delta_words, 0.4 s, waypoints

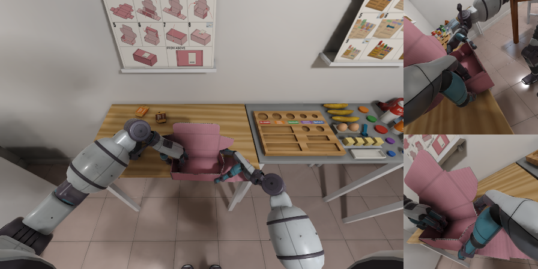R 71 683 355, -91 41 4, 4 0 100, 119, tips 21 -17 150, 29 136 151, 6 127 155. L -121 688 365, 3 100 -1, -100 3 3, 13, tips 21 -38 152, 30 -71 153, 6 -72 152. Base. Head 0 52. Camera 719, 0 79 62, 100 0 0

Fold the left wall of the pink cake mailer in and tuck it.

R left 5 down 1 near 2 ccw 1 close 6t500509502i500490503m500499500 L down 2 tipleft 7 close 13t502478492i499509497m500503499 B500500500 E499500
